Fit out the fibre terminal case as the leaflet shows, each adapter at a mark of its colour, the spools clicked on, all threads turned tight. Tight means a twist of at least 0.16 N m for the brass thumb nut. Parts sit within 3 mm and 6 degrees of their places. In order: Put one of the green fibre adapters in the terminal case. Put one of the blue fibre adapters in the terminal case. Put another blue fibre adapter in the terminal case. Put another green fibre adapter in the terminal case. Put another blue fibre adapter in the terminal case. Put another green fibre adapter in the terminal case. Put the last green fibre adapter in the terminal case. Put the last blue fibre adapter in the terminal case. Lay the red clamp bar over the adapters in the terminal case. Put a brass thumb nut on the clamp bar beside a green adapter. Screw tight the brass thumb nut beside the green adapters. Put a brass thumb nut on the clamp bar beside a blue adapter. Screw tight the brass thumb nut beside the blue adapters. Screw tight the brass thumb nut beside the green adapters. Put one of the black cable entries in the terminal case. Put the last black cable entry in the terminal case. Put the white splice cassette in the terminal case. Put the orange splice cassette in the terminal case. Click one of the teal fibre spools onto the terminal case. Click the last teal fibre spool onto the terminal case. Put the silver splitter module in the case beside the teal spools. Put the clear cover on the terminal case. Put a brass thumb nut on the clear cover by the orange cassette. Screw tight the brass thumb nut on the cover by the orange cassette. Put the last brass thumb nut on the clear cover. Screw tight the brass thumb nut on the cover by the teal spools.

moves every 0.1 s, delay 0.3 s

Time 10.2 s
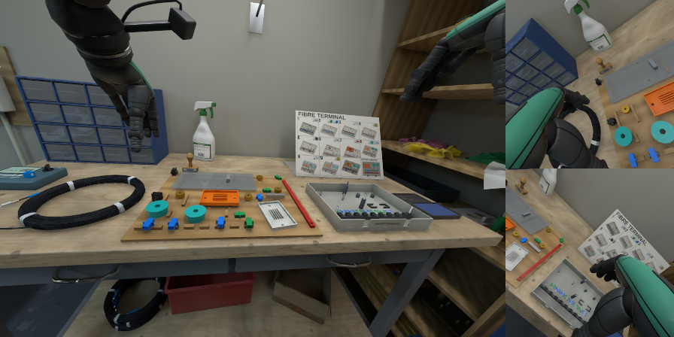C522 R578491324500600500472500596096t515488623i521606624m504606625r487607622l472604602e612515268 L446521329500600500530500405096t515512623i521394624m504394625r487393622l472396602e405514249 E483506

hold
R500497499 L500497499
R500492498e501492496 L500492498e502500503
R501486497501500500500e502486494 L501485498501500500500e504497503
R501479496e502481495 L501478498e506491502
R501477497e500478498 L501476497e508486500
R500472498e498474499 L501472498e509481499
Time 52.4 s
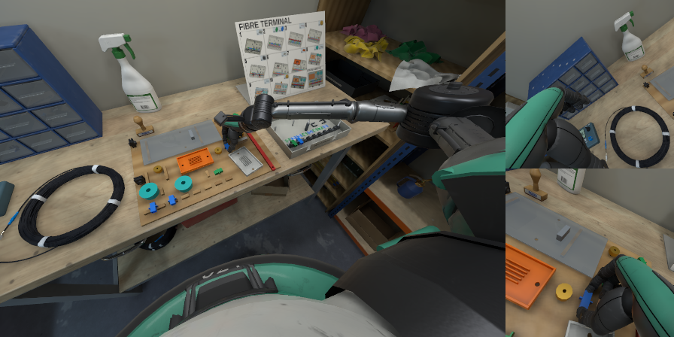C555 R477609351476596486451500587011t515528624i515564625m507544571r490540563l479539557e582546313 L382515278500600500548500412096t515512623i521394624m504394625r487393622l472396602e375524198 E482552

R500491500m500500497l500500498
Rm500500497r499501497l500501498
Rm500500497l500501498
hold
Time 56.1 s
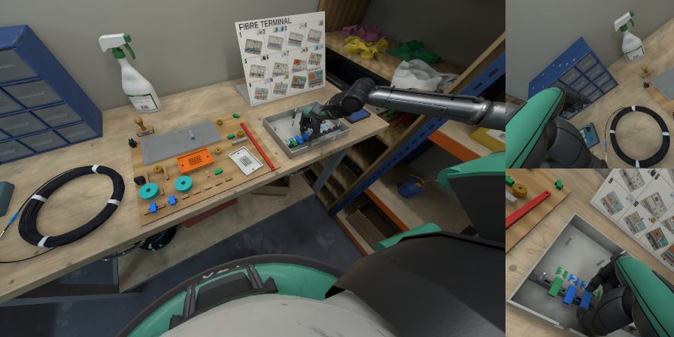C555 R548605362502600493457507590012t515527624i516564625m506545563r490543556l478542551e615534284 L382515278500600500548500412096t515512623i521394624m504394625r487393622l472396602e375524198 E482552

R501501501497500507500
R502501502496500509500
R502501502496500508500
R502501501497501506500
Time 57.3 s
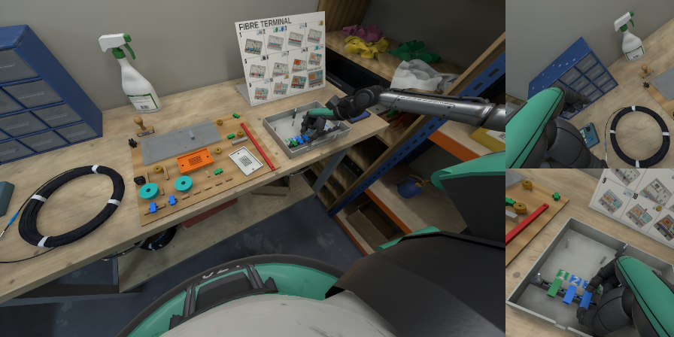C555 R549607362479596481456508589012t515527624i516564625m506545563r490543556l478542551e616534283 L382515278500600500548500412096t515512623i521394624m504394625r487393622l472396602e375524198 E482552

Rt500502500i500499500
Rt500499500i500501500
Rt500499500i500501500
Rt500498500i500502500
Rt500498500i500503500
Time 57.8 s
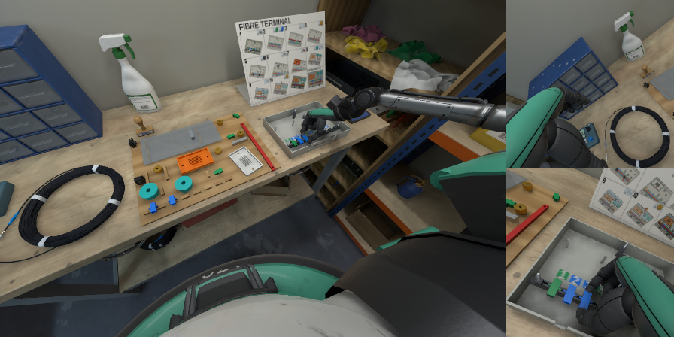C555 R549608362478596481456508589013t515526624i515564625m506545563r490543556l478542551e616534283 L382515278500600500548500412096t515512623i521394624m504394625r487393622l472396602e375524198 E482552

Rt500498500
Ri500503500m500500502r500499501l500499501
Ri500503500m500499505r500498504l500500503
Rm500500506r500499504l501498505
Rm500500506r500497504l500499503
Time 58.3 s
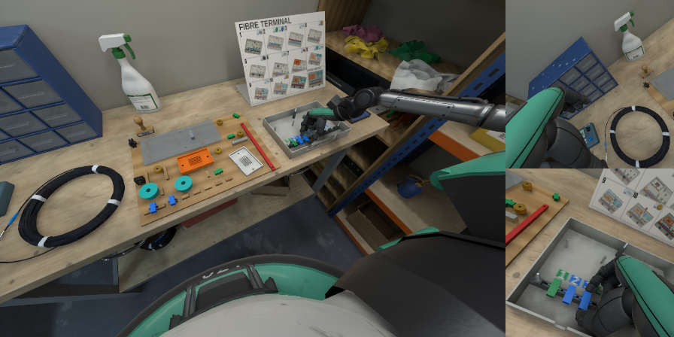C555 R549608363478596481456508589018t515523624i516568625m506545563r490543556l478542551e616534283 L382515278500600500548500412096t515512623i521394624m504394625r487393622l472396602e375524198 E482552

R500499499m500500503r500499505l501498504
R501498498t500499500i500502500m500500502r500500505
R501496499m500500502l501499503
R500494500t500497500i499502500m500500502r500500502
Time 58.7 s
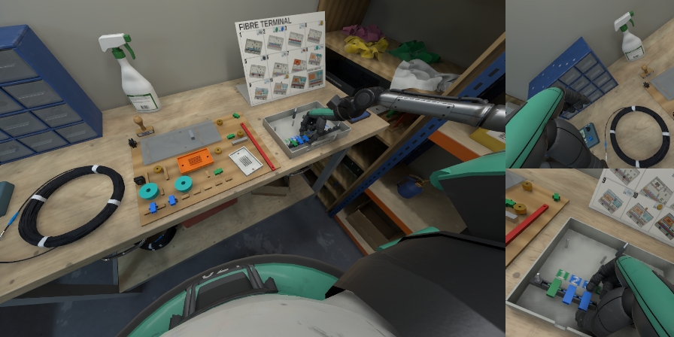C555 R549608362478596481456508589020t515523624i516571625m506544570r490540561l478540556e616534283 L382515278500600500548500412096t515512623i521394624m504394625r487393622l472396602e375524198 E482552

R500491500m500500502r500500501l500500501
R499488499t500503500i500497500m500499503l500500501
R494481497t500505500i500495500
R487477494501499499500i500495500
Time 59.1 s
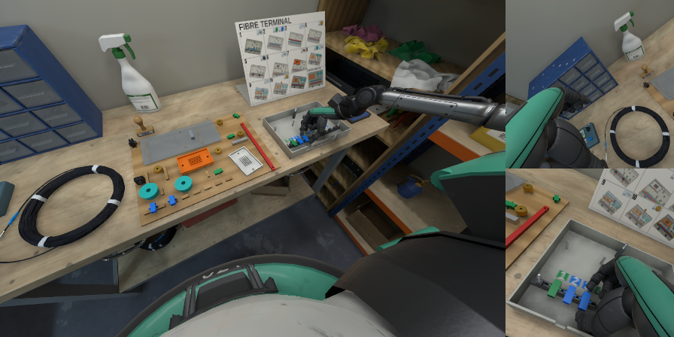C555 R549606362478596481456508589021t515522624i515573625m506544572r490540566l479539559e616534283 L382515278500600500548500412096t515512623i521394624m504394625r487393622l472396602e375524198 E482552

R472480487502498498500t500504500i500495500
R459487480503498497500t500503500i500495500
R452494477503498496500t500503500
R451498477503498496500t500501500i500497499m500501500
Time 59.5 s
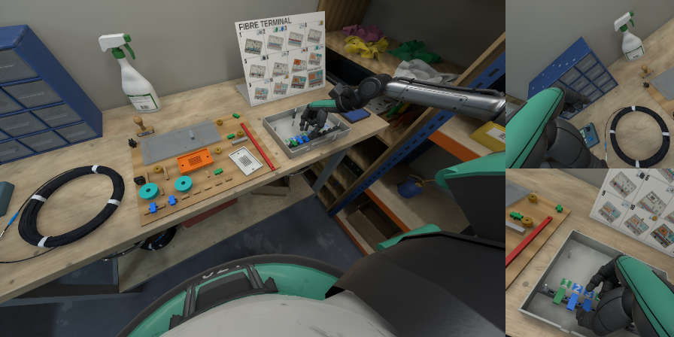C555 R545598360479596482455507589015t515525624i515569626m506543574r490540566l479539560e617533282 L382515278500600500548500412096t515512623i521394624m504394625r487393622l472396602e375524198 E482552

R451500476503497496500t501507499i501492498m500501498r500500498l500500499e487502522
R451500476503497496500t499500500i500499500m500501500r499500500l501500500
R451499477504498496500t500505499i500495499m500500499r500500499l500500499
R451500476504498496500t499498501i499504501m500500501r500500501l500500501
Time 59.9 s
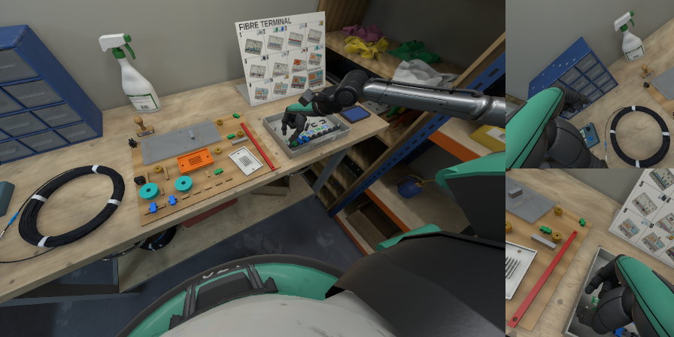C555 R526596351485598486453505588011t515528624i516564625m506543574r490540566l479539560e614534286 L382515278500600500548500412096t515512623i521394624m504394625r487393622l472396602e375524198 E482552

R451500476504498496500
R451500476503498496500
R451500477503498496500e460506533
R451500477504497496500e453504532
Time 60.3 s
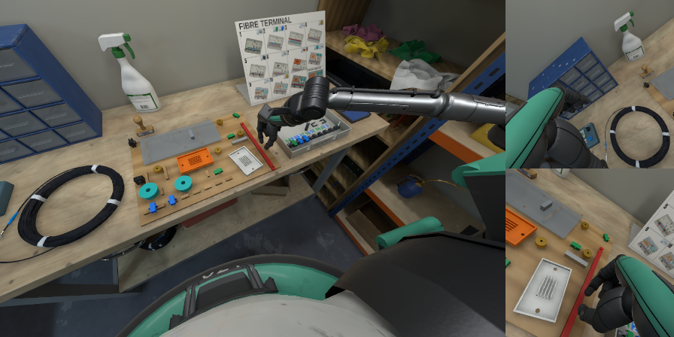C555 R506595341491599492451503587007t515531624i515561625m506544574r490540566l478539559e606535297 L382515278500600500548500412096t515512623i521394624m504394625r487393622l472396602e375524198 E482552

R453503478504498496500
R456507479504498496500
R468514484
R481518490502499499500
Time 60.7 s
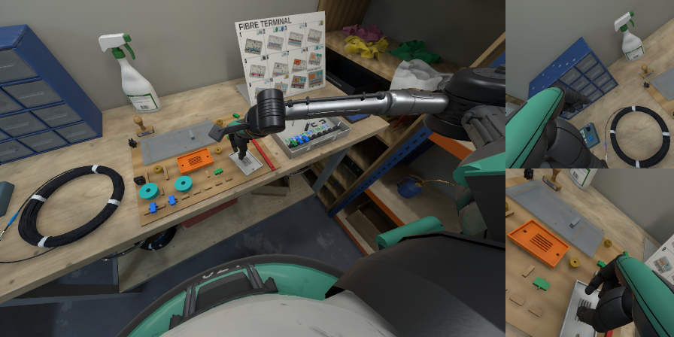C555 R486596331497600497448501585010t515529625i515564625m506544574r490540566l478539560e589538310 L382515278500600500548500412096t515512623i521394624m504394625r487393622l472396602e375524198 E482552

R492513496
hold
R501500500500500500500
hold
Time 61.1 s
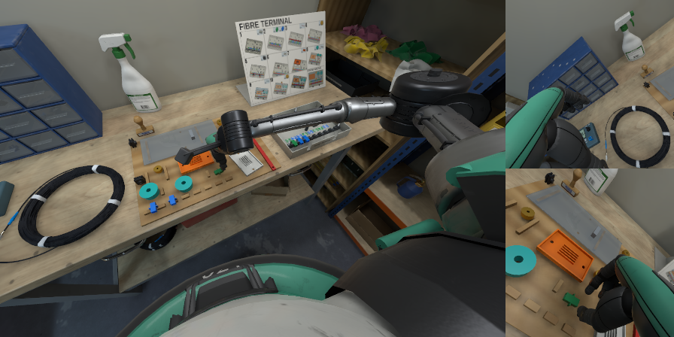C555 R475601326500600500447500585010t515529625i515564625m506544574r490540566l478539560e573543317 L382515278500600500548500412096t515512623i521394624m504394625r487393622l472396602e376524198 E482552

R500501500
R500507501
R500515500500501500500
R501517500e498504500
R501515499
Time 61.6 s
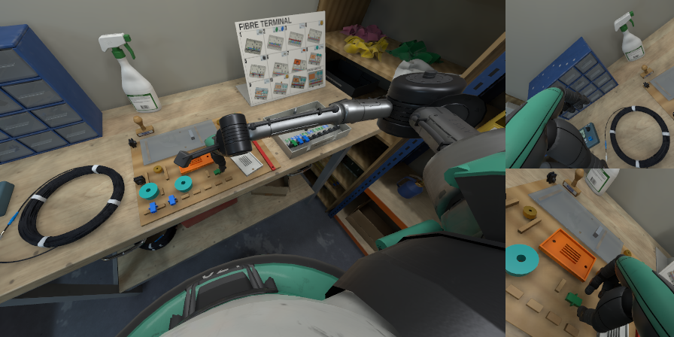C555 R474602326500600500447500585010t515529625i515564625m506544574r490540566l478539560e572544317 L382515278500600500548500412096t515512623i521394624m504394625r487393622l472396602e375524198 E482552

R500507500
hold
Rt500505499i500498500
Rt500507499i500496500
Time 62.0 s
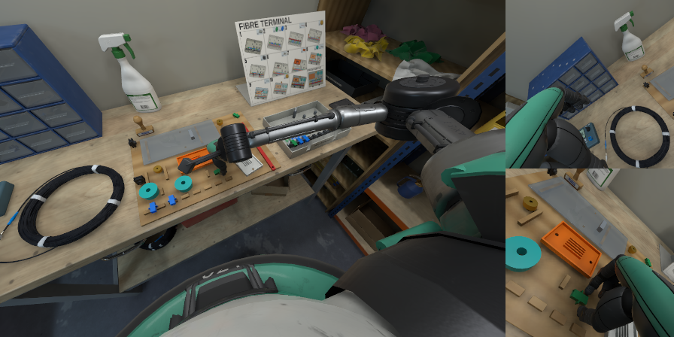C555 R474607326500600500448500585010t515529625i515564625m506544574r490540566l478539560e571546317 L382515278500600500548500412096t515512623i521394624m504394625r487393622l472396602e375524198 E482552

hold
R500502499i501495500
Rt501501500i501496499
Rt501507498i502490497m500500498r500500498l501501498
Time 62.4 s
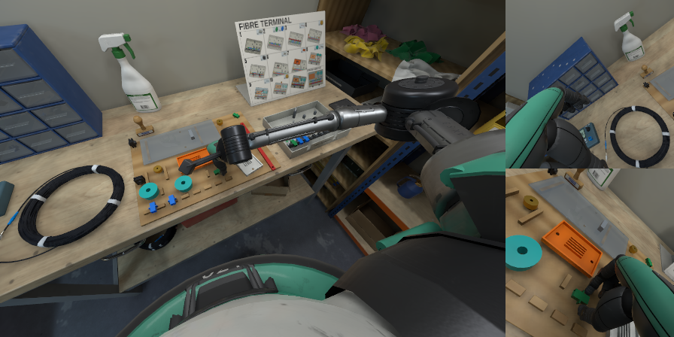C555 R474608326500600501448499585006t515532624i515563625m506544574r490540566l478539560e571546317 L382515278500600500548500412096t515512623i521394624m504394625r487393622l472396602e375524198 E482552

Rt502514495i503484494m500500497r500500497
Rt501516494i502484494m500500497l501500497
R501501499m500500497r500500497l501500497
R501496500m500500497r500500497
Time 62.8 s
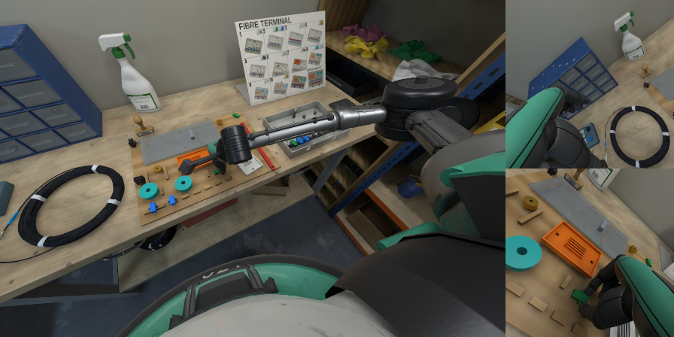C555 R474608326500600501448499585002t515535624i516561626m506544574r490540566l478539560e571546317 L382515278500600500548500412096t515512623i521394624m504394625r487393622l472396602e375524198 E482552

R501491500t502514495m500500497r500500497l500500498
R500487500m500500497r500500497l500500498
R500487499
R500491500m500500497r500501497l500501498
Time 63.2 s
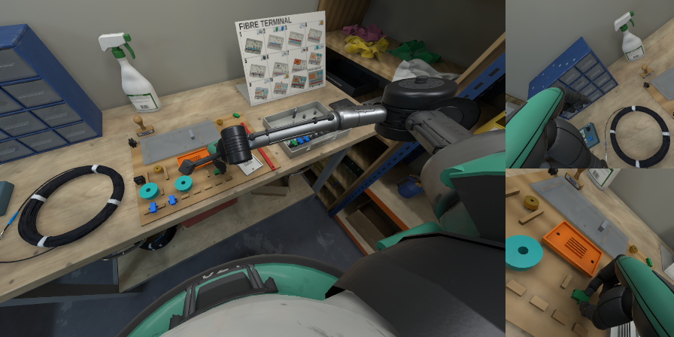C555 R474608326500600501448499585000t515537623i516559625m506544571r490540562l479539556e572546317 L382515278500600500548500412096t515512623i521394624m504394625r487393622l472396602e375524198 E482552

hold
hold
Rm500500497r500501498l500501498
R501499501
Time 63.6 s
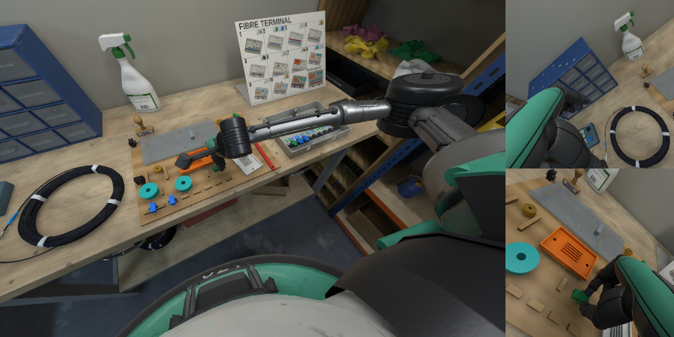C555 R474603326500600500448500585000t515537623i516559625m506544567r490540559l479540554e572544317 L382515278500600500548500412096t515512623i521394624m504394625r487393622l472396602e375524198 E482552

R505495504500500502500
R510492507501500503500m500501499r499501499l500501499
R510501507501500503500
R507512504501500502500
R504515502
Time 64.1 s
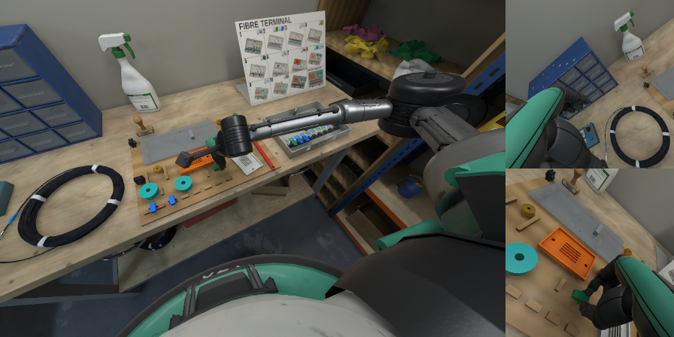C555 R474603326500600500448500585000t515537623i516559625m507545564r490542556l478541551e573544316 L382515278500600500548500412096t515512623i521394624m504394625r487393622l472396602e375524198 E482552

R501511501
R500508500
R500508500
R500505500
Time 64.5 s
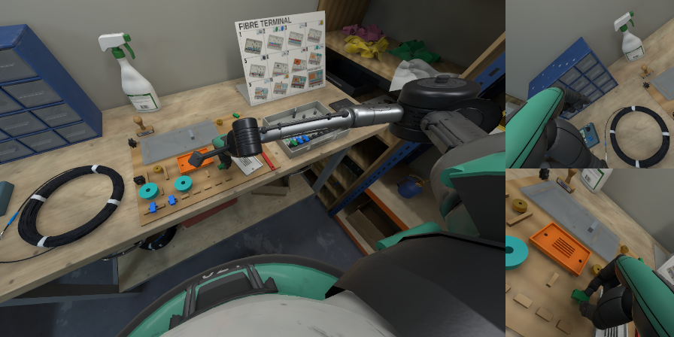C555 R477605329496600502448497585001t515537623i516559625m507545563r490542556l478542551e577545315 L382515278500600500548500412096t515512623i521394624m504394625r487393622l472396602e375524198 E482552

hold
hold
hold
Rt501507498i501493498
